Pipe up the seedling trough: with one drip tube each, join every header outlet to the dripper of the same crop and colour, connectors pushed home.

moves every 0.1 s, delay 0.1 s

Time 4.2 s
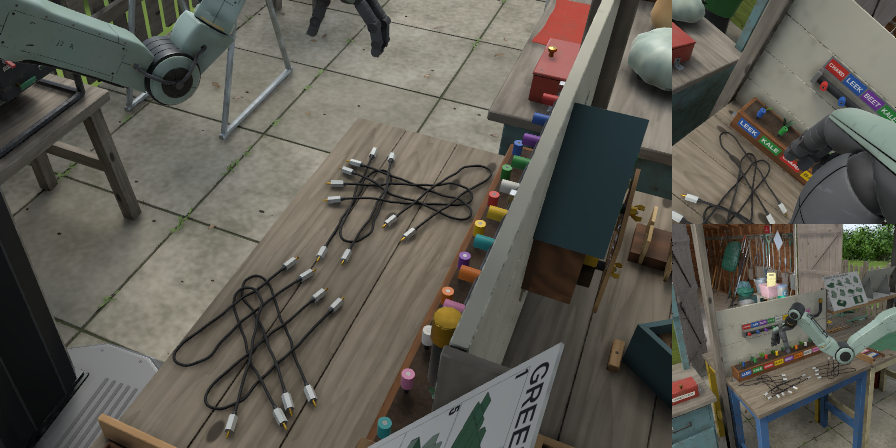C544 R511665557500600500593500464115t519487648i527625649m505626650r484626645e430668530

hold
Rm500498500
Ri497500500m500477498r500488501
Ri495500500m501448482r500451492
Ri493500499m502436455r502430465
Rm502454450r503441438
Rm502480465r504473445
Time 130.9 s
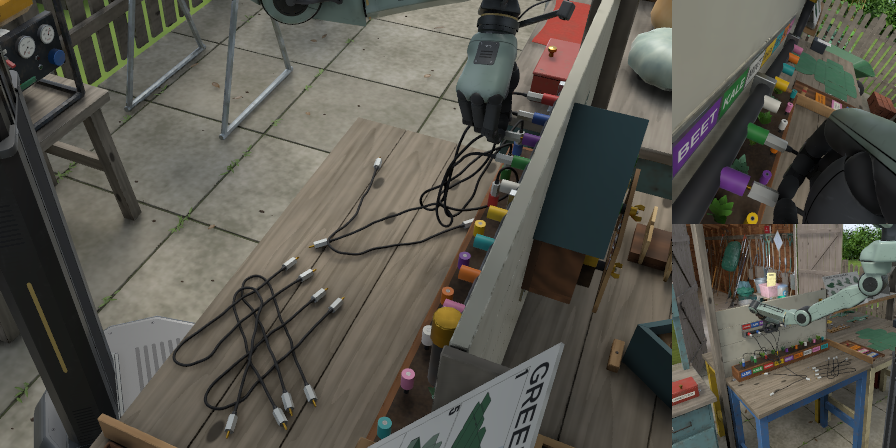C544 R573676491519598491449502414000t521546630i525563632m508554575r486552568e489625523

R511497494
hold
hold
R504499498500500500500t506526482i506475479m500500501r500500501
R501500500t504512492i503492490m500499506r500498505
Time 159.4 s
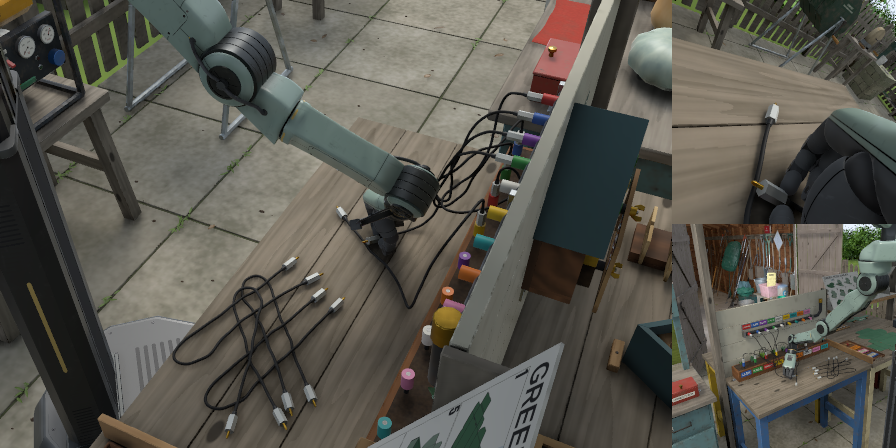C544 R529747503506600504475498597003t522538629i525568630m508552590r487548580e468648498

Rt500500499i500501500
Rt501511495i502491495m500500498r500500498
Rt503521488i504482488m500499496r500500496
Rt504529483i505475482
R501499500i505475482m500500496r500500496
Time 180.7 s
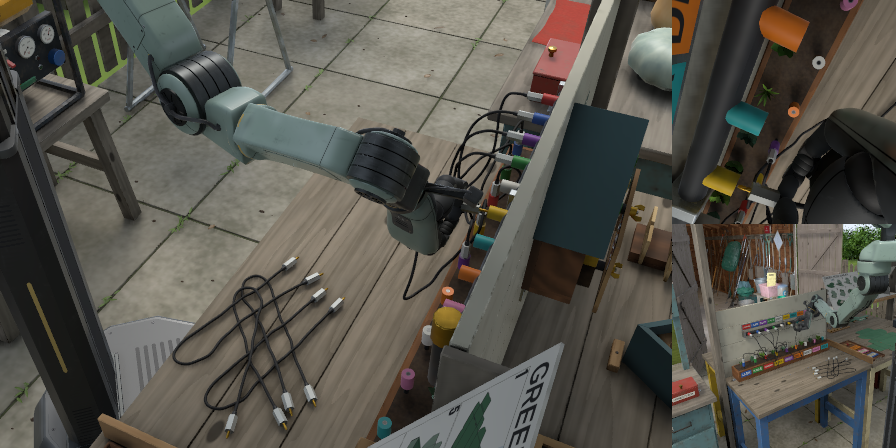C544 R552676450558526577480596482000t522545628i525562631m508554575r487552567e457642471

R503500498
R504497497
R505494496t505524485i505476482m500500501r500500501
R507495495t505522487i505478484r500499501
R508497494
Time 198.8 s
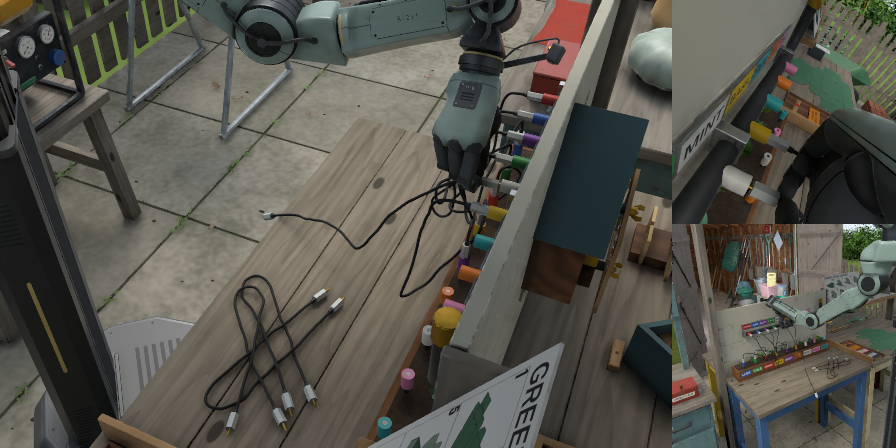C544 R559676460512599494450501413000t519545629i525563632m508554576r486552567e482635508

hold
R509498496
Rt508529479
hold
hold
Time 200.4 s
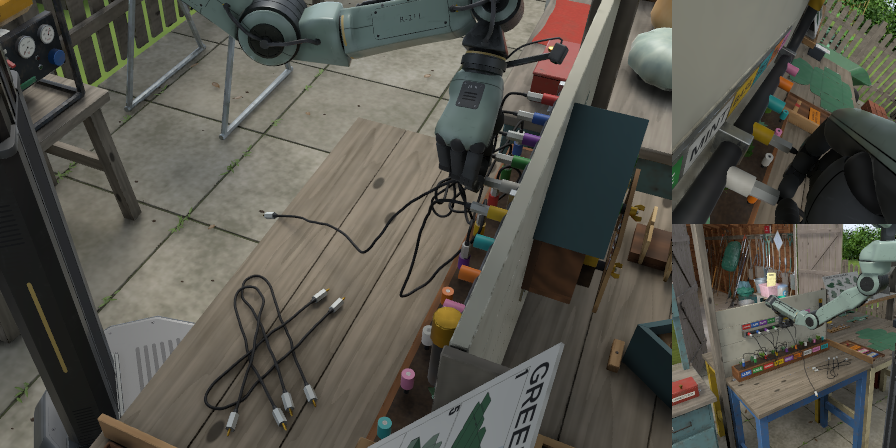C544 R560676461512599494450501414000t521544627i525567629m508554581r486550573e482636508

R497488502499499492500t500488501i498512501m499500506
R495486503499498489500t500497500i500503500m500500504
R492485505499495489500
R486491507502488493500t500501500i500499500
R482498510504481497500
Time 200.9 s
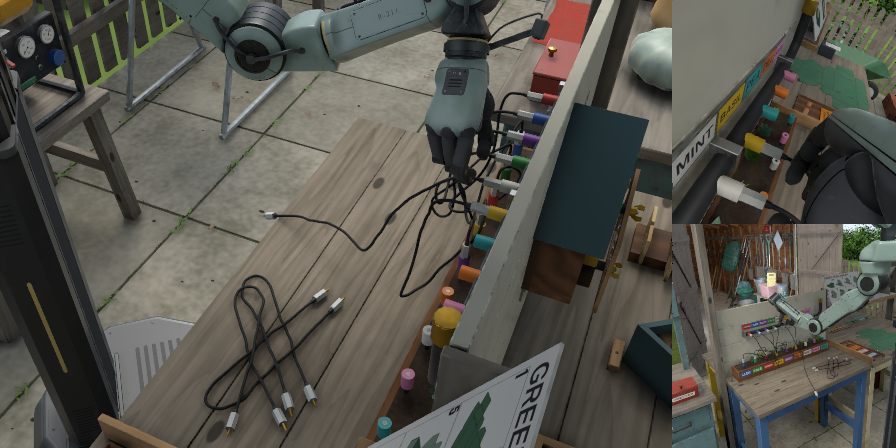C544 R558669463528596494456507410018t522530629i523583630m508552589r486548579e471647510

R478504513505475501500
R475510515504470504500
R474513516503468506500
R473515517502467507500
R473515517501466507500
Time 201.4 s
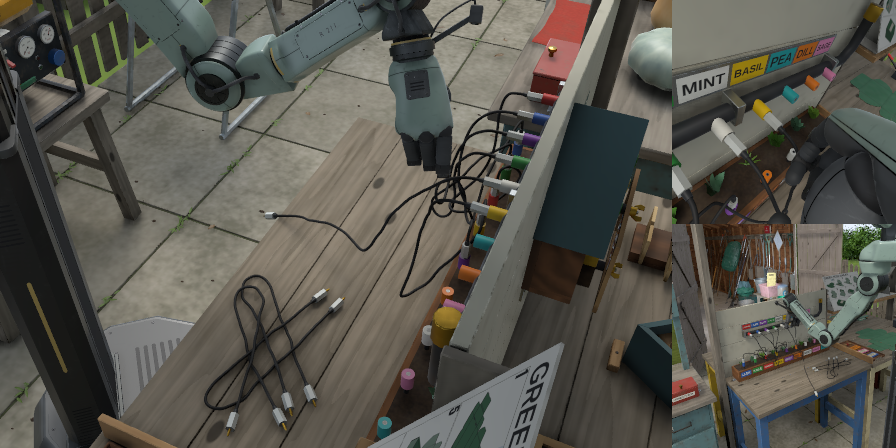C544 R544673472520597515508514401018t522531629i523582630m508552589r486548579e454661510

R473516517500466506500
R473517517498467506500
R472519517497467506500
R473521518497466505500
R474521518497466504500
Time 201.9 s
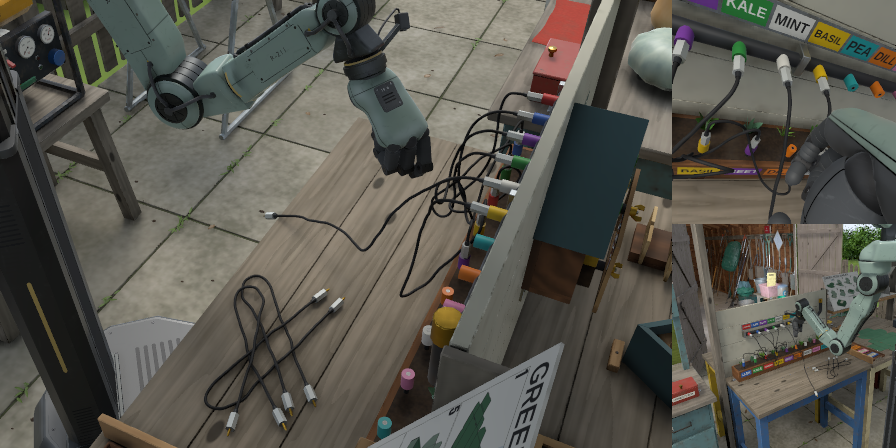C544 R528683481497599517565515425018t522531629i523582630m508552589r486548579e436670512

R474521518497466504500
R473522518497467504500
R473522518496467503500
R473522518496466501500
R473522519497466501500
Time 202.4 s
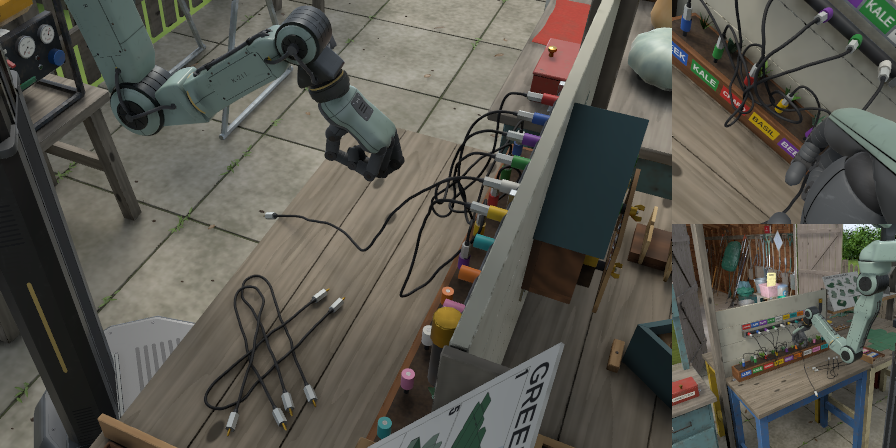C544 R513695491484599502596516479018t522531629i523582630m508552589r486548579e418675516

R473522519497466500500
R472524519498466499500
R472525519499466498500
R471527521500466497500
R469530523501467497500
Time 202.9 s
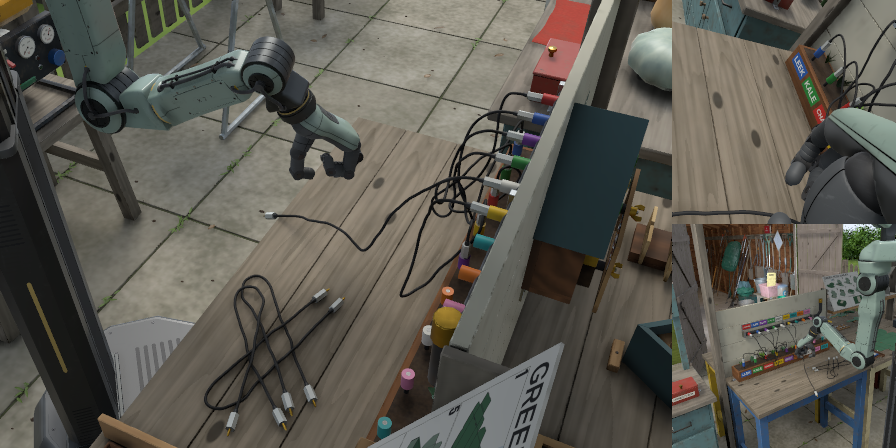C544 R497708501490599488590514542018t522531629i523582630m508552589r486548579e402677522

R467534524503467496500
R464539526505468496500
R466541526506473496500
R470539523507479496500
R480534515505487497500
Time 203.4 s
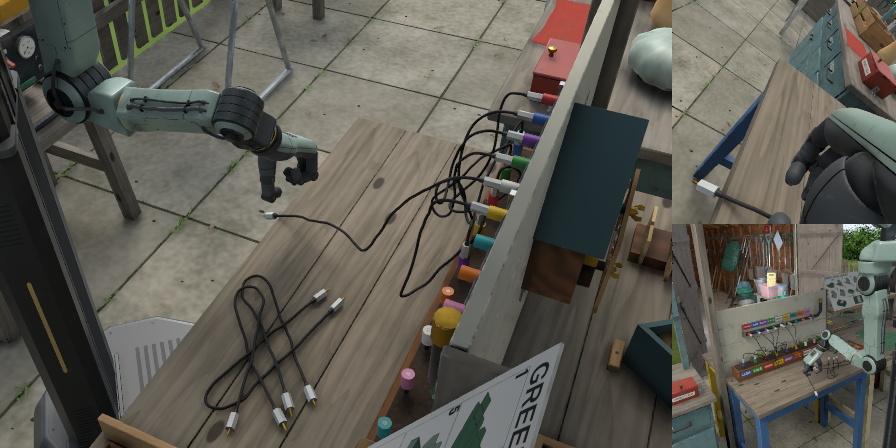C544 R480728516505600494553503585018t522531629i523582630m508552589r486548579e387676529

R490529507502494499500
R496519502501498500500
R499507500
R500501500
hold
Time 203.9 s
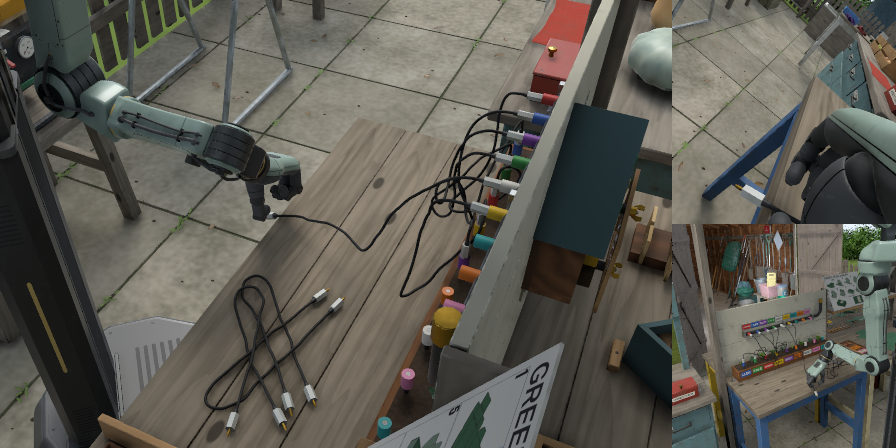C544 R475739519507600498545499589018t522531629i523582630m508552589r486548579e386675530

hold
R501504501t500503500i500497500
R502511503500500499500t500504500i501495500
R503515504
R502516504499500499500t500503500i501495500
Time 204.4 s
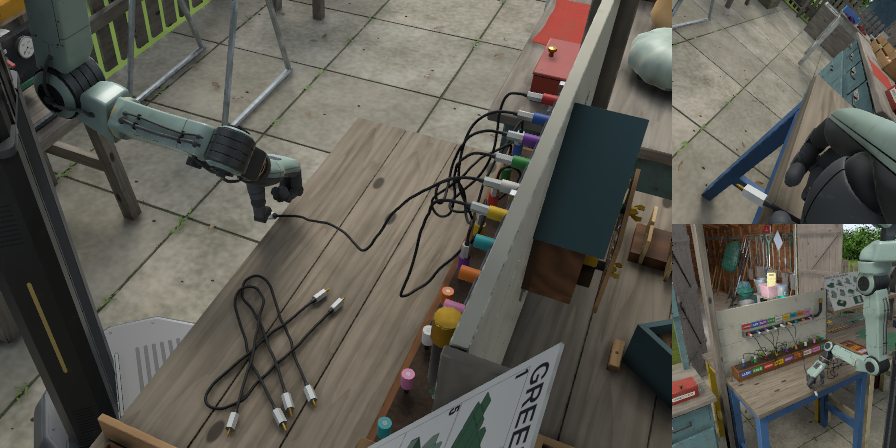C544 R476742520508600498545498589013t522533629i523579630m508552589r486548579e386675530

R501513502i500496500
R500510501t500502500i500496500
R500507500t500502500i500496500
R500504500t500503500i501496500
Rt500503500i501496500
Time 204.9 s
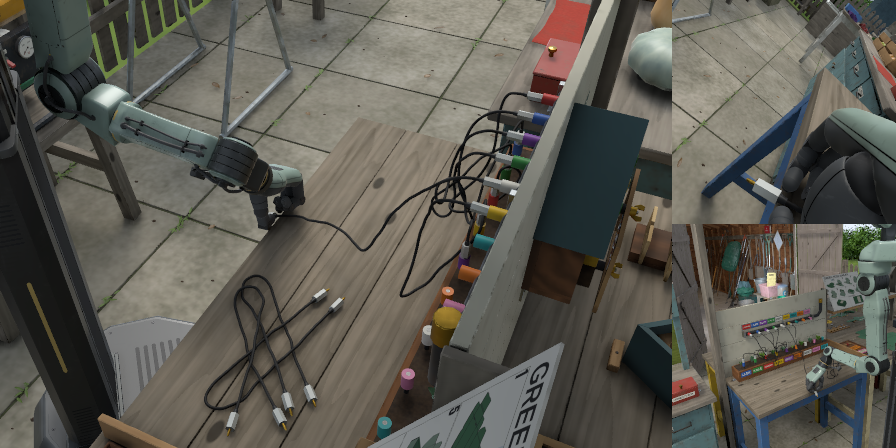C544 R477748521509600497545499589006t523537629i524573630m508552589r486548579e386675529

Rt499503500i500496500
Rt499503500i500496500
Rt499504500i500496500
Rt499504500i500495500
Rt499500500i500500501
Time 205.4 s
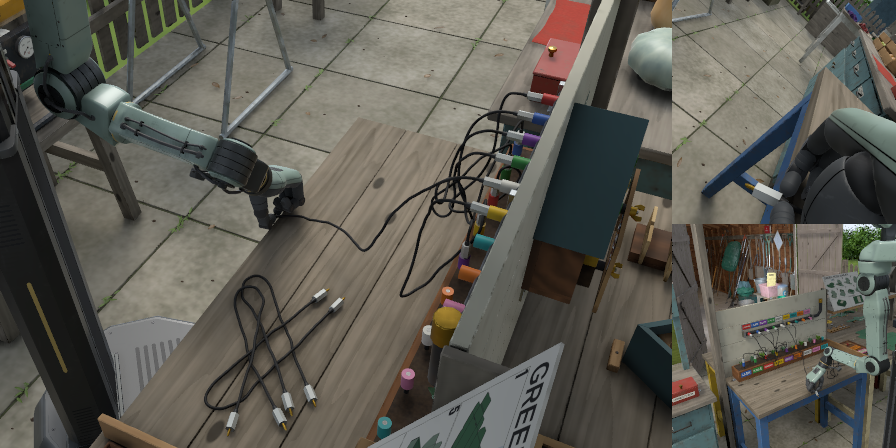C544 R476748521509600497545499589000t523541629i525567631m508552589r486548579e386675530

Rt501511494i502489493m500500498r500500498
Rt503522487i505480485m500499496r500500496
Rt503523486i505479484
Rt502519489i504483488m500500496r500500496
R500498500t502521488i504481486m500500496r500500497
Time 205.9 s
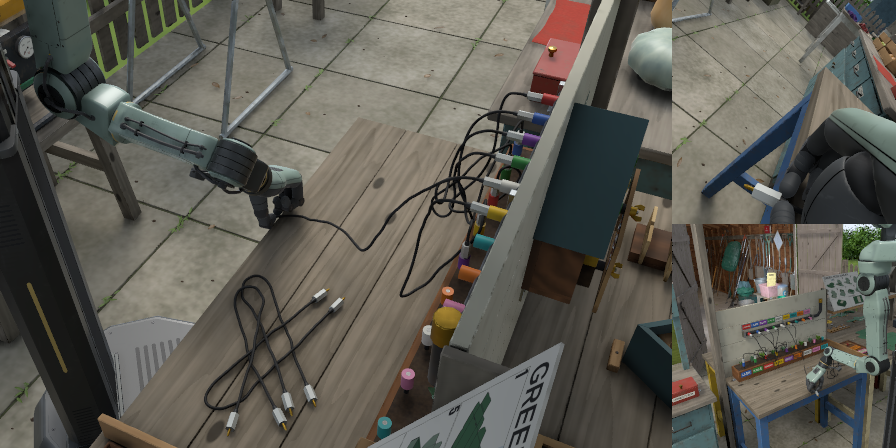C544 R476748521509600497545499589000t523541629i525567631m508552586r486548576e386675530

R500495500t503523486i505478484m500500496r500501497
R500491500i505479485m500500496r500501497
R500487500t503518490i504482488m500500496r500501497
R500489500t502514493i503486491m500500496r500501497
Rt503513493i503487491m500500496r500501497
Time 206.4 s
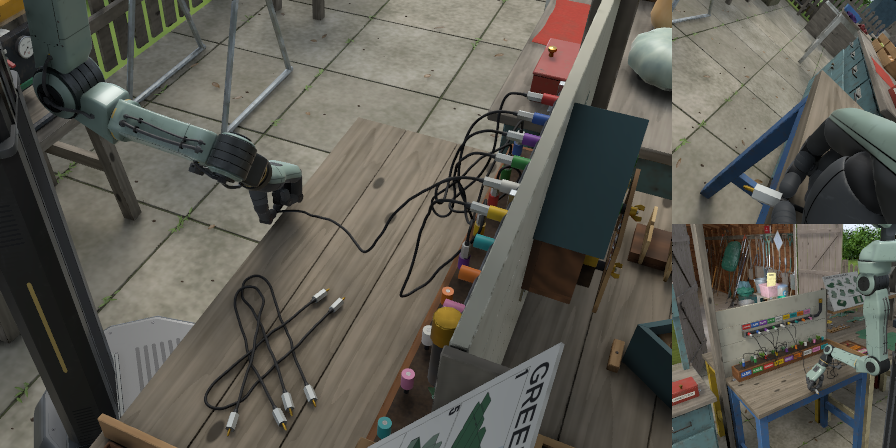C544 R476744520509600497545499589000t522542629i524567631m508552579r486549571e386675530

Rm500501497r500501497
Rt502514493i502487493r500501498
hold
hold
hold
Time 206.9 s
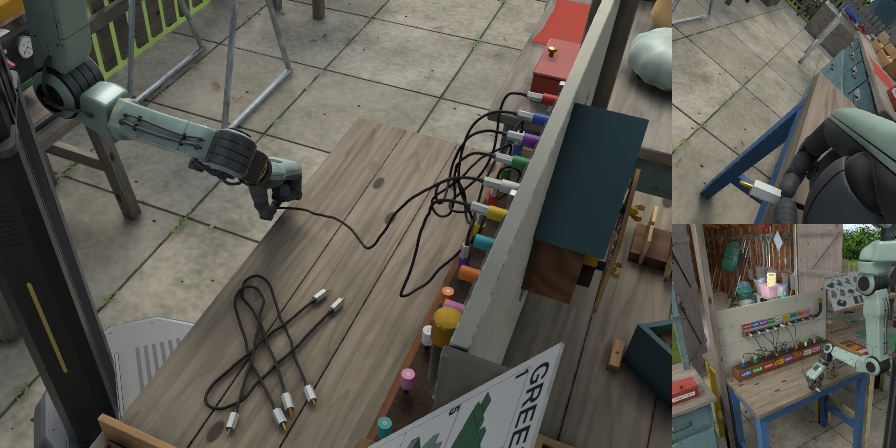C544 R476743521509600497545499589000t522544628i525564630m508553576r486551567e386675530

hold
hold
hold
hold
hold
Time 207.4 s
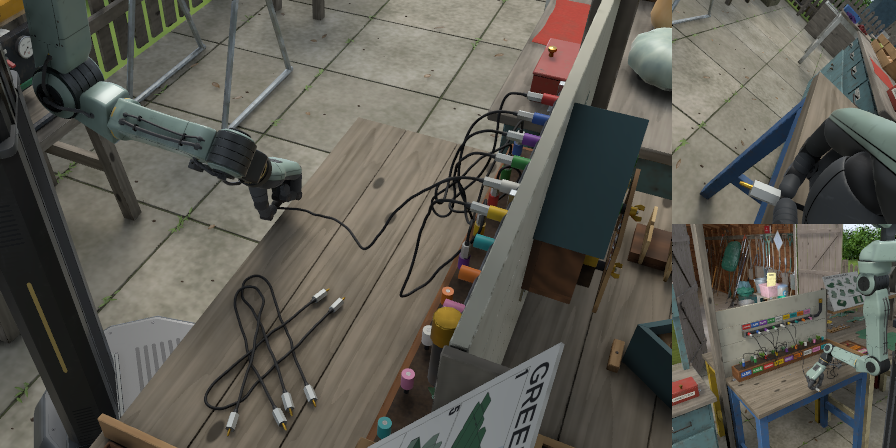C544 R476743521509600497545499589000t522544628i525563630m508553576r486551567e386675530

hold
hold
hold
hold
R501488499500501500500
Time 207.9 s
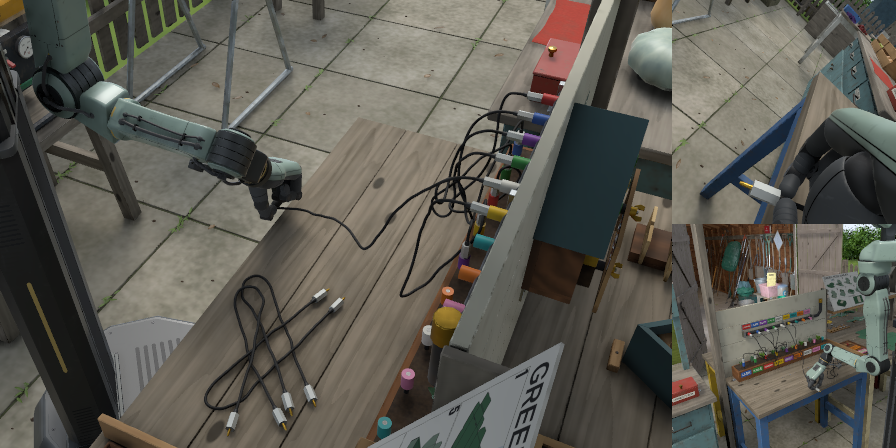C544 R476743521509600497545499589000t522544628i525563630m508553576r486551567e386675530

R504476495498503500500
R512475482493510501500t503515493i503487492m500501500r500501500
R519480469488518501500t503518491i503484490
R525481459485524499500t504520489i504482488
R528482453484528497500t503517491i503484490m500500501r500500501
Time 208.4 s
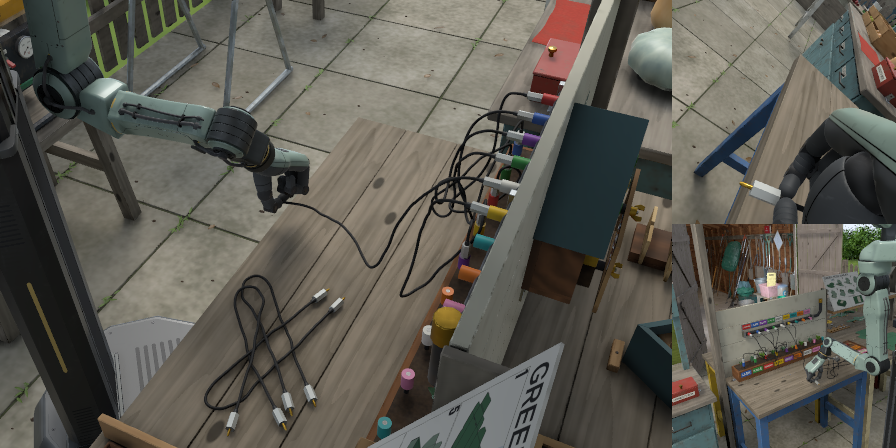C544 R483733510506598483562510578000t521545628i525564630m508554576r486552567e387676529

R527482451484529494500t503516492i503485491m500500502r500499502
R526481451483529491500t503516491i503484490m500500503
R524479450483528488500t503517491r500499502
R523478449483526486500t504518490i504483489m500499502
R523478447482524484500
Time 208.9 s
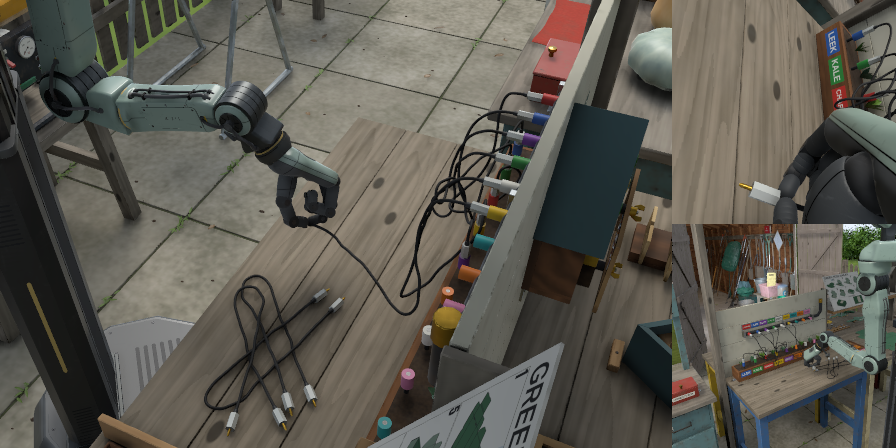C544 R497721481502588453595514530000t521545628i525563630m508554578r486551570e390676527

R522478447481521482500
R519479450481516483500t504520489i504482488
R516482454481512485500
R517484455481509487500
R520486453480506490500t503516491i503484490
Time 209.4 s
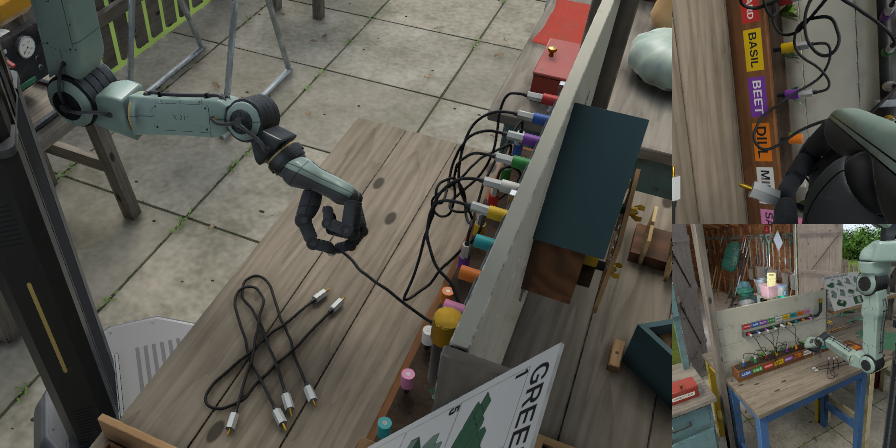C544 R508709452505567426599488496000t521546628i525563630m508553579r486551570e396677525

R523488453480503494500t503514493i503487492m500500501r500500501
R528489456480499498500t502511494i502489494
R533490461481497500500t502508496i501492496m500500502r500499502
R537490468482495502500t502505497i501494497m500500503r500499503
R540490475483493505500t502504498i501496498m500500503r500499503
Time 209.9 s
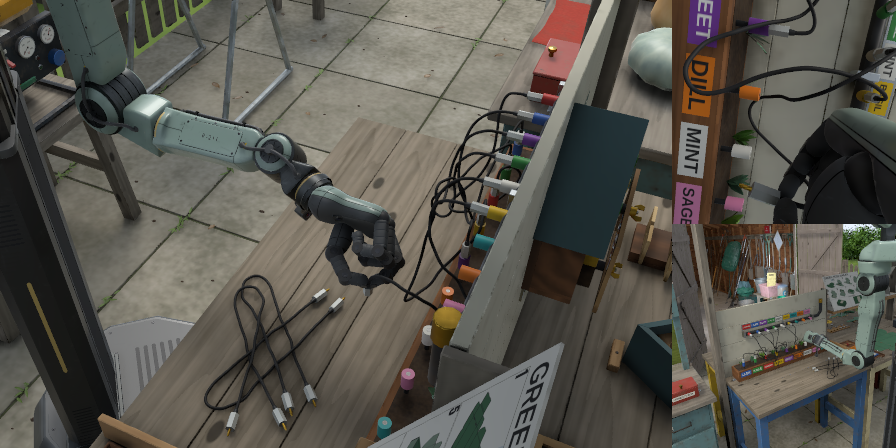C544 R523701427509536407598480501000t521545629i525564631m508553581r486550572e413676516

R540493480485493506500m500500503r500499503
R536500485488494505500m500500503
R529506490492495504500r500500502
R518510494
R509510497499498501500
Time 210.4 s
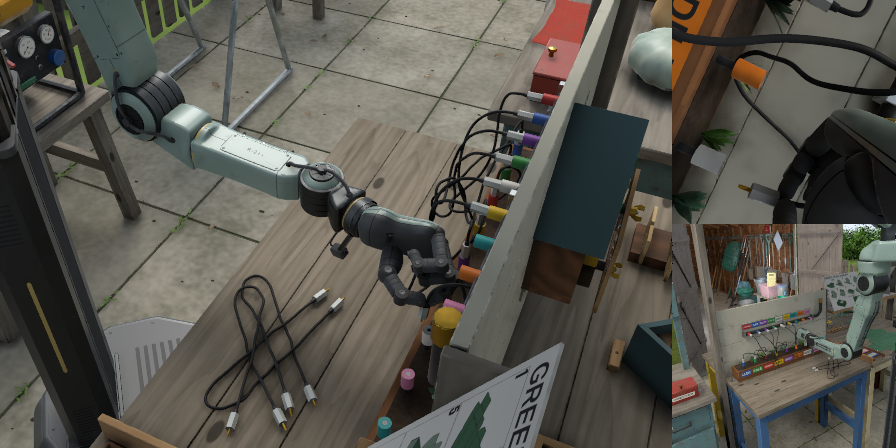C544 R542699418516516403598490514000t521544629i525564631m508552585r486549576e429672508

hold
hold
Rr500500499
Rm500500499
R500501501
R500503504
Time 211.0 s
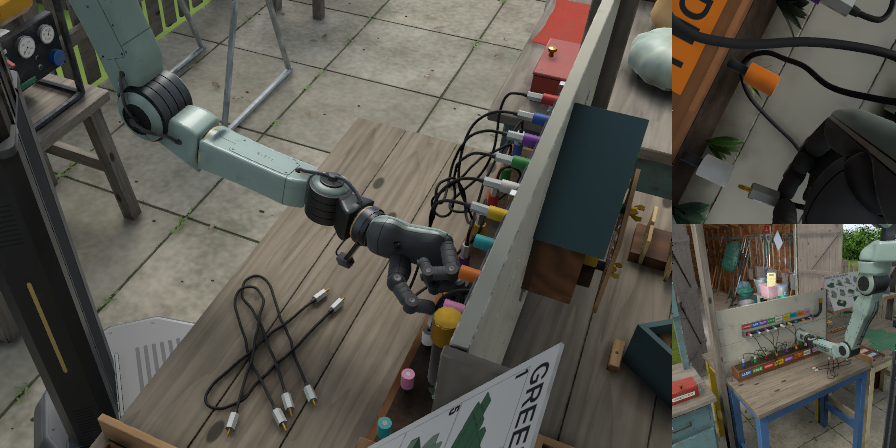C544 R544701418517515403598491516000t521544629i525564631m508553585r486549575e429671507

R500505506
hold
hold
hold
hold
R500501500
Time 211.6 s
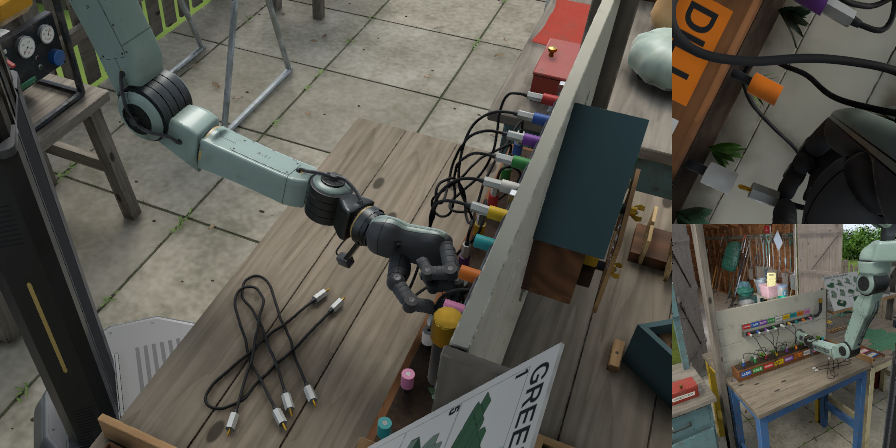C544 R544702419517515403598491516000t521544629i525564631m508553585r486549575e429672508

R499501500
R499502500
R500504500
R500504500
R500504500
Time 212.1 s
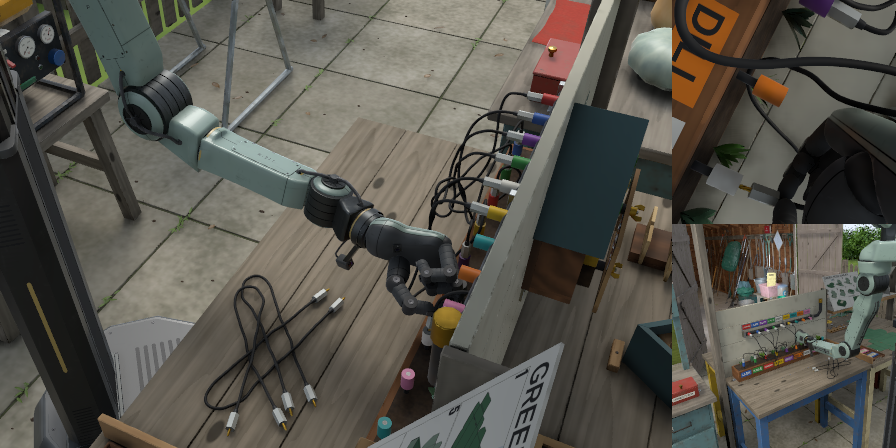C544 R543704419517515403598491516000t521544629i525564631m508553585r486549575e430671508

R498505500
R496507500
R496509500500500501500
R497510500i501494497
R498511501t502506498
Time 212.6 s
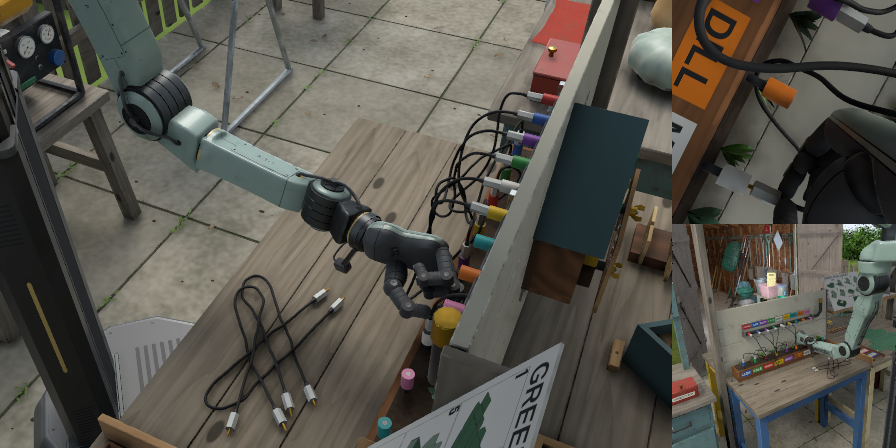C544 R542706419517515403598491516000t521545629i525565631m508553585r486549575e429671507

R498513501i501493496
R498514501t503506497
R498514501t503507497i502491495
R498513501
Rt504508496r500500499
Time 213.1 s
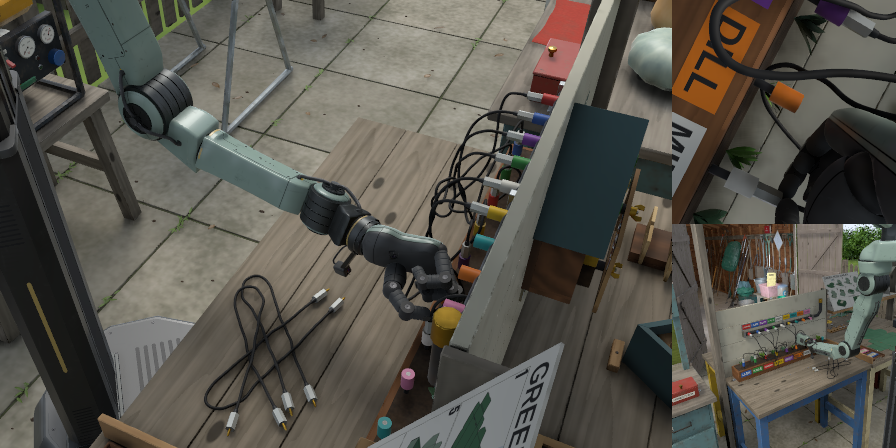C544 R542707420517515403598490516000t519545628i525565632m508552585r486549575e430671507

Ri502489494m500500499
hold
R499511501t504509496
R500506501500500501500t504502498i501497496m500500501r500500501
R501500501t503489500i499512499m499500503r500499503
R501498501t503481501i498522499m499499504r500499505
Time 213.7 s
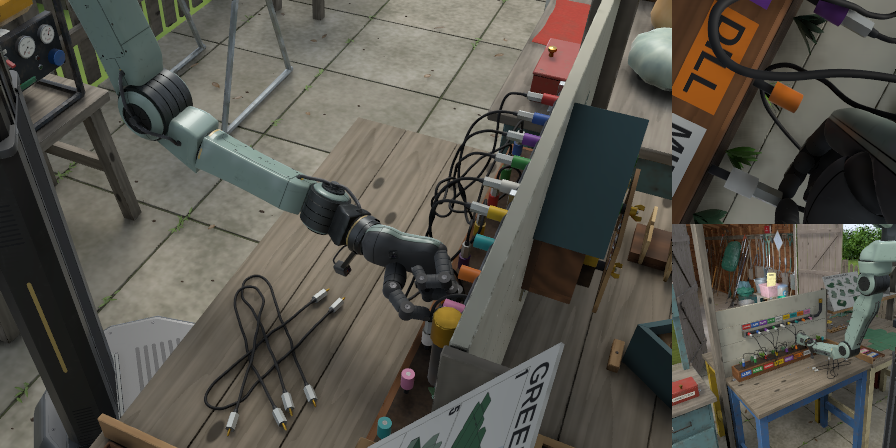C544 R542707419517515403598490516000t520544628i525567630m508552585r486549576e430672507

R500497503499500500500t502483500i497522500m500499504
R497497514499500499500t501486501i498512500m500500503
R493497524500501497500t500495500
R483490525505504491500
R473479519509508484500
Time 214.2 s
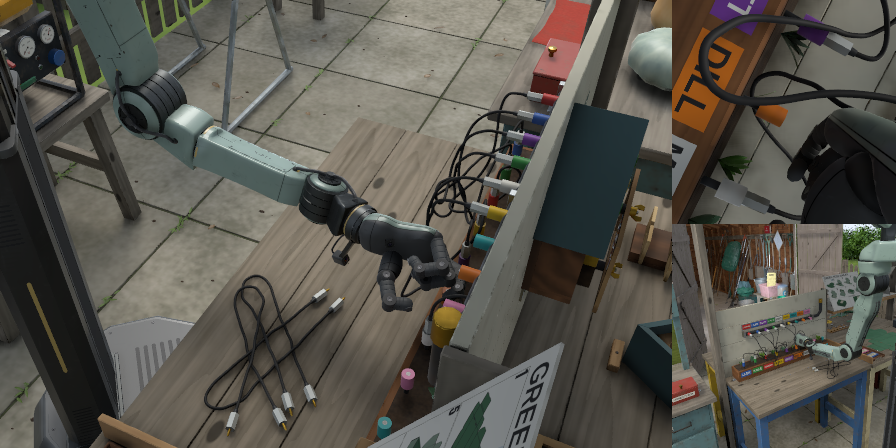C544 R539705428515517403598483513027t522524629i522588630m508552589r486548579e423674512

R468472512513510478500
R467470507516511473500
R470473507517510472500
R473478509518509472500
R475484508519510473500
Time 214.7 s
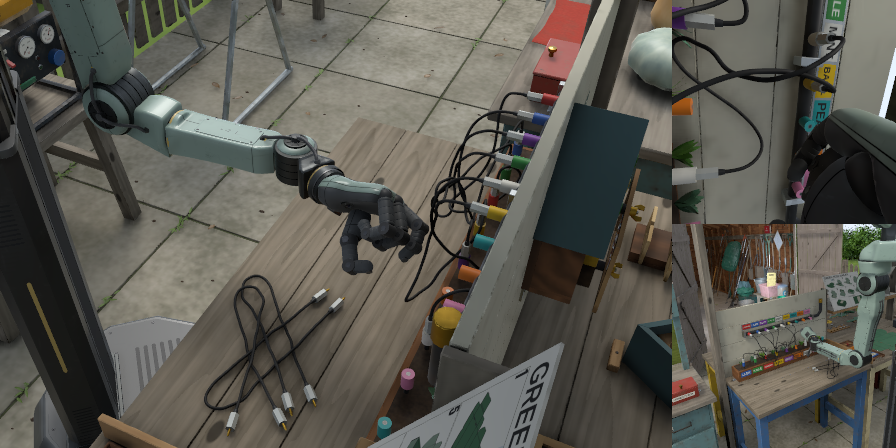C544 R522691434512541410578440484026t522525629i522588630m508552589r486548579e408676520

R474490505520511474500
R471496500520513474500
R469501495520515475500
R468507490519517477500
R467510487519518477500
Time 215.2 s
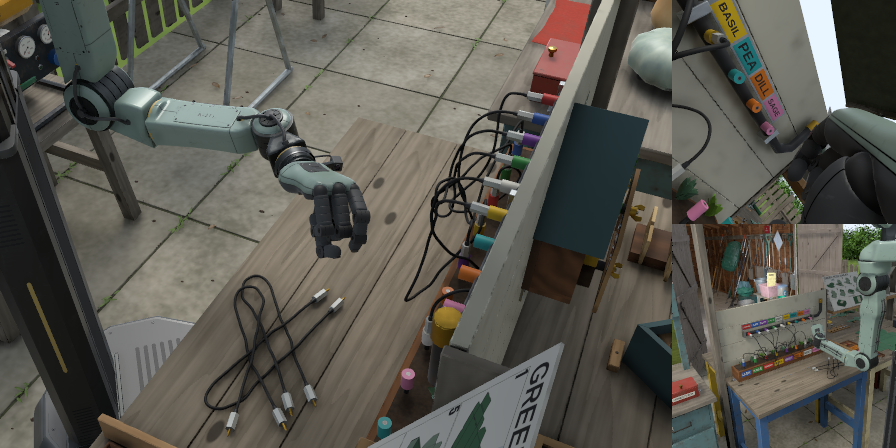C544 R506691434518566427535426442026t522525629i522588630m508552589r486548579e401677523

R467511487519519477500
R468512486518521478500
R470513485517522479500
R472514485516523479500
R475514485515524480500
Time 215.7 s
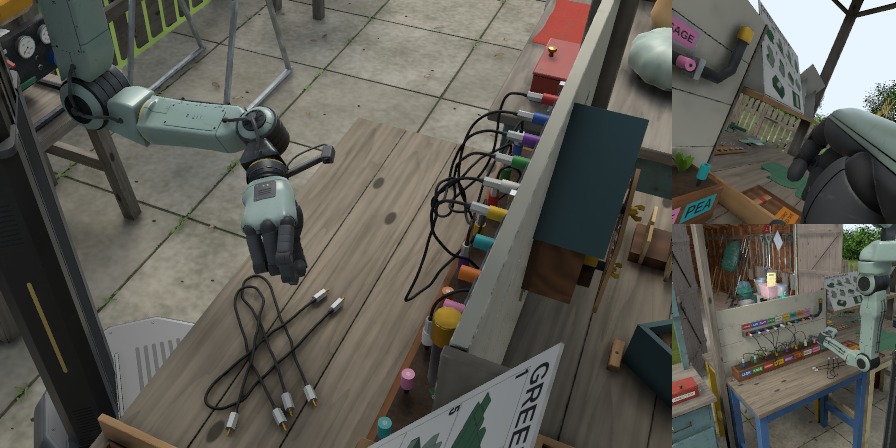C544 R489699427525579444478448417026t522525629i522588630m508552589r486548579e400677523

R478515485515525481500
R481517484514527481500
R483519482514528483500
R485522481514529485500
R488525480513529488500
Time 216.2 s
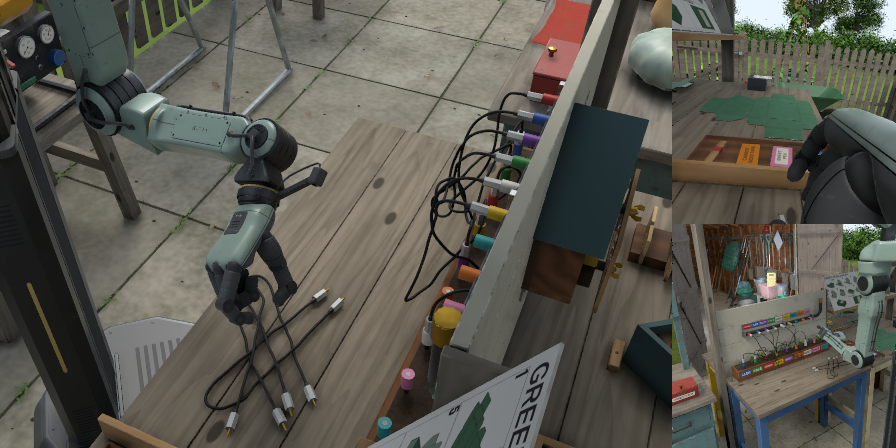C544 R478709419528584452427487434026t522525629i522588631m508552589r486548579e411676516

R491528478513529493500
R494530477513528497500
R495527480512523500500
R495523483511519503500
R495520486510516505500
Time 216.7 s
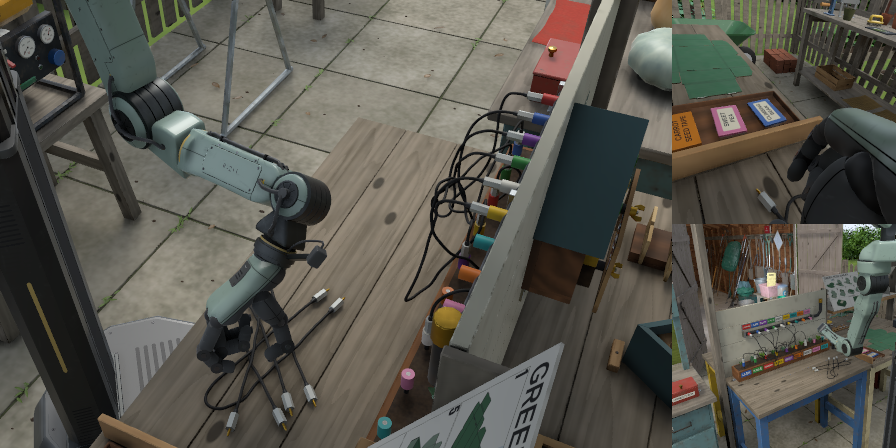C544 R474725408512592462403502475026t522525629i522588631m508552589r486548579e431669497

R495518489508513505500
R495519493506509504500
R496520497504505502500
R498517500502502501500
R499508501
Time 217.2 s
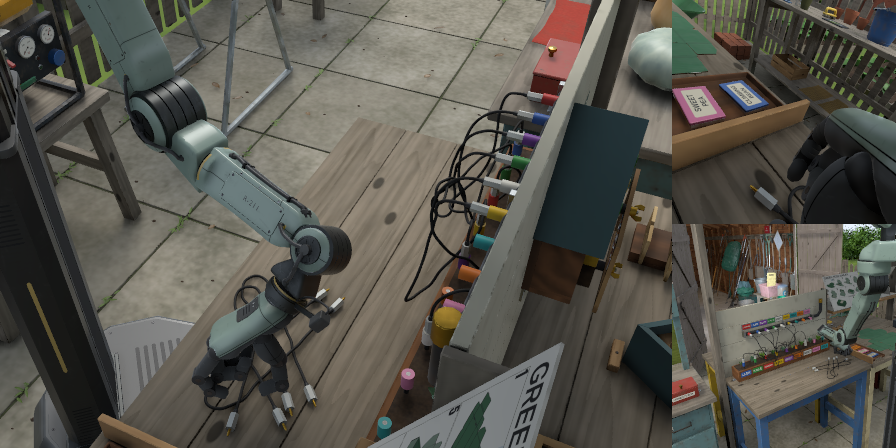C544 R471736405500596471401497490026t522525629i522588631m508552589r486548579e440661486

hold
hold
hold
R495509500t500503500i500497500
R491517499t500505500i501495500
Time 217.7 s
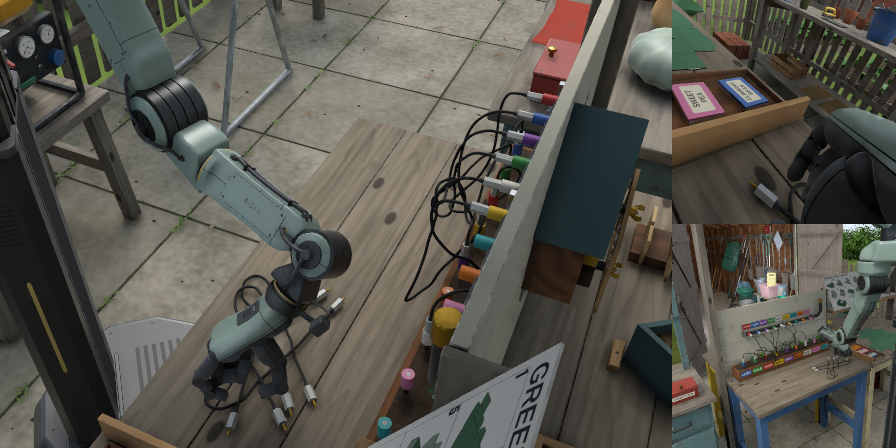C544 R470738405500596471401497490026t522525629i522587631m508552589r486548579e440661486

R491518499t500505500i501495500
R493516499i501495500
R496513500t500502500i500495500
R499509500t500502500i500495500
R500505500t500502500i500495500
